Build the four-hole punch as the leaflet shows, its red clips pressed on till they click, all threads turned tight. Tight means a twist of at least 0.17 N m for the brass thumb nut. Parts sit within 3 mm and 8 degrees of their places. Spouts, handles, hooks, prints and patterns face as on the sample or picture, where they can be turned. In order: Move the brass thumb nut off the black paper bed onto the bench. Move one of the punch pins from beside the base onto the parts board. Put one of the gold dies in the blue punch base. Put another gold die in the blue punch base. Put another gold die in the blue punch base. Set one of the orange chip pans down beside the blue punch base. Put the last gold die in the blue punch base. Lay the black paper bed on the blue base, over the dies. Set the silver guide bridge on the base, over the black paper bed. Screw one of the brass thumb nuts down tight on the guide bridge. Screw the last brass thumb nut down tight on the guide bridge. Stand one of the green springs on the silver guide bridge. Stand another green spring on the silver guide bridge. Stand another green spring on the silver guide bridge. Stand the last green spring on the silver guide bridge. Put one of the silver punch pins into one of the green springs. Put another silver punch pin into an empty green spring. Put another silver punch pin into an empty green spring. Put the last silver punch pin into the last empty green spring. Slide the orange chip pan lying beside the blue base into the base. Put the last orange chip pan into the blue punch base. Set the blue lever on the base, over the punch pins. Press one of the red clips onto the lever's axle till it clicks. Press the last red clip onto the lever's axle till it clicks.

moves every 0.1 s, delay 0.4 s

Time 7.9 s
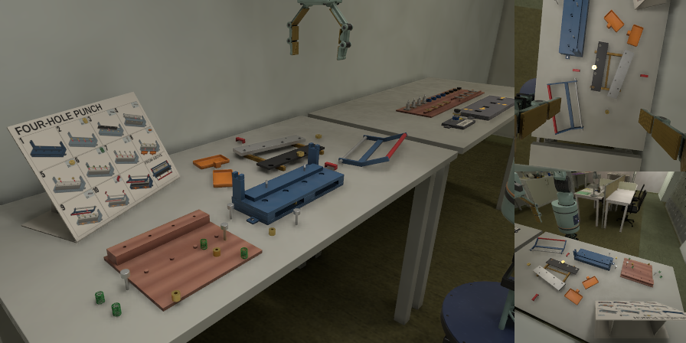C523 R550545589500600500429500571176e633388546

hold
B504500500
B515500500
B530500500
B544500501
B552500501
B555500500
B552500500
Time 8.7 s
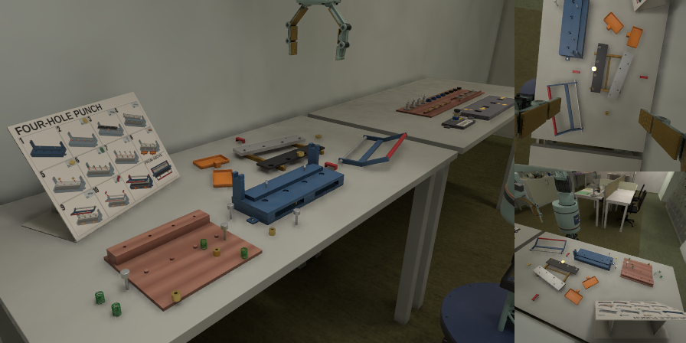C523 R546544585499600500429500571176e629388542

B544500500
B533500501
B518500500
hold
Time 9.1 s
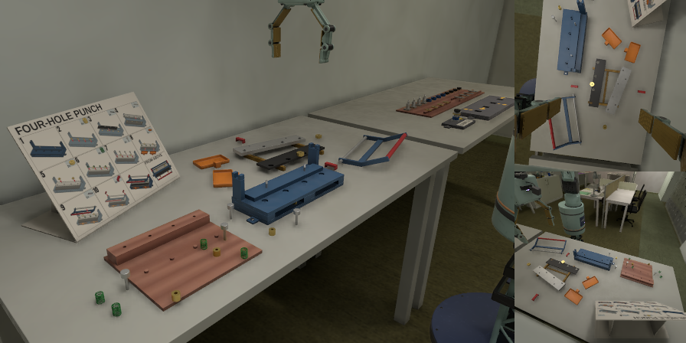C523 R529544569500600500429500571176e613388526

hold
hold
hold
hold
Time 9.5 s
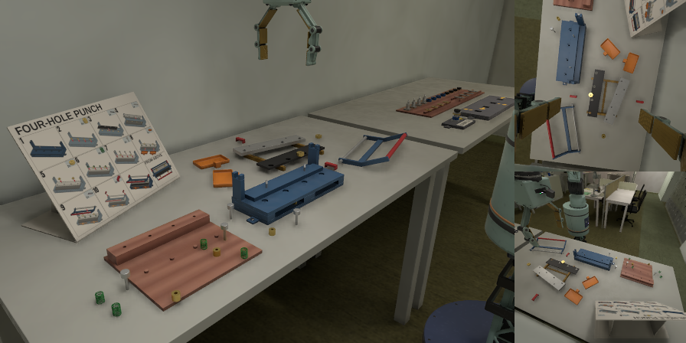C523 R523544562500600501429500571176e606388519

R501502500500504500460
R502505499500509500460
R505510498500516500460
R507513497500523500460
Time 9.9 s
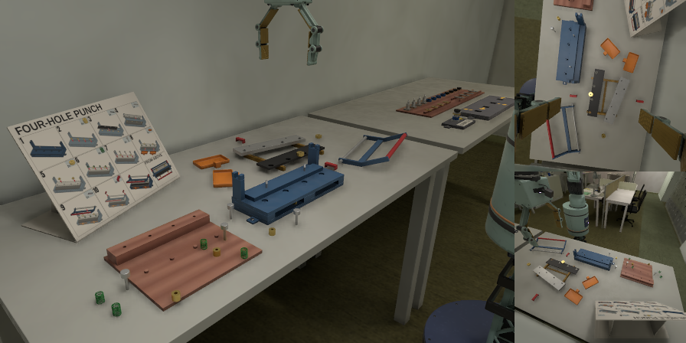C523 R523544563500600500429500571176e607388520

R509517496500529500460
R509519496500533500460
R510520496500535500460
R510519496500535500460
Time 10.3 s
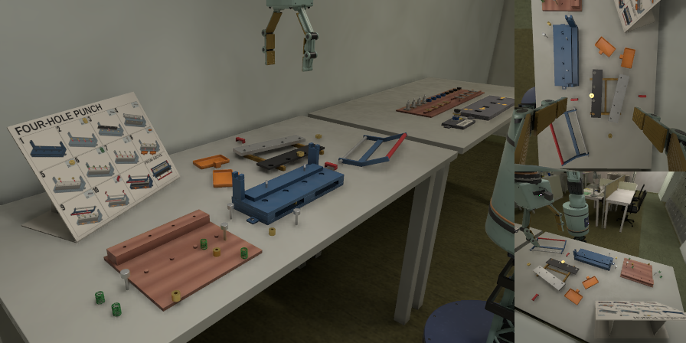C523 R525548562500600500447500585140e606389520

R510519495500535500460
R510519495500534500460
R510519496500534500460
R509518496500534500470
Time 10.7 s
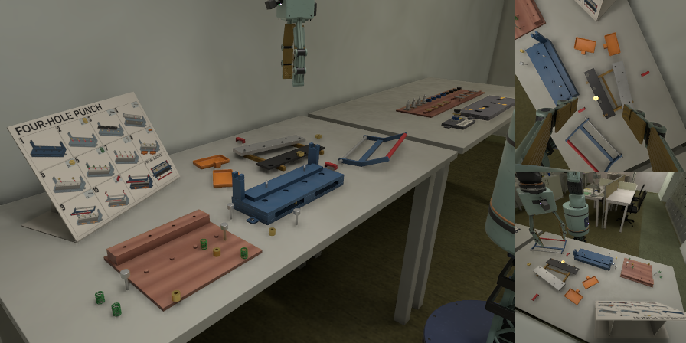C523 R529556560500600500495500600098e605390521

R509517496500531500500
R508515497500527500500
R506511498500520500500
R503507499499512500500
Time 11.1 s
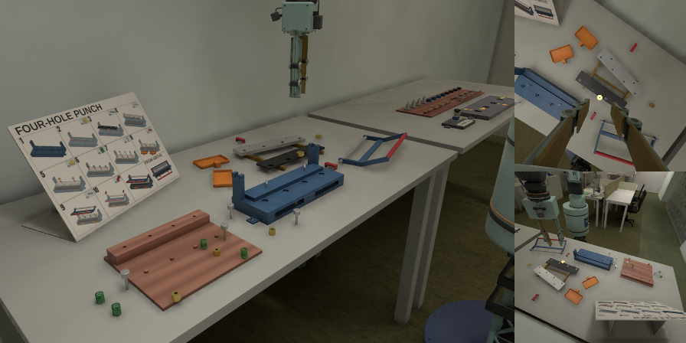C523 R533565558500600500545500589040e603392522

R501503499500505500500
hold
R500500499500500500500
hold
